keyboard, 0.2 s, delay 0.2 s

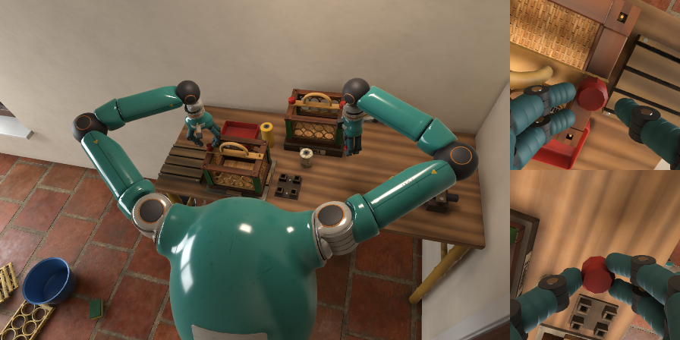R 190 903 708, 1 100 0, 14 0 -99, 18, tips 0 -18 145, 12 16 147, -12 18 146. L -288 916 786, 0 100 0, -100 0 -7, 30, tips 0 24 145, 12 -23 147, -12 -23 146. Base. Camera 1106, -10 81 58, 99 13 0

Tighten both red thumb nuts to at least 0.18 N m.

R> a47 r3 w4 q10 x15
